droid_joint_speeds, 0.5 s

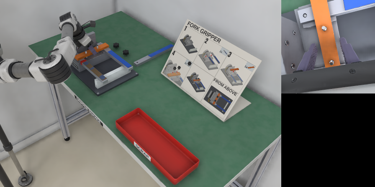R joints 51 107 -81 127 -94 74 63, 693 125 81, 41 13 -90, 29 -96 -1, 50. Torso joints 592. Base. Camera 438 -1140 949, 28 68 -68, 92 -38 0

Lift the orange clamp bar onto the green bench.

[0.00, 0.00, 0.00, 0.00, 0.00, 0.00, 0.00, 0.91, 0.000, 0.000, 0.000, 0.000]
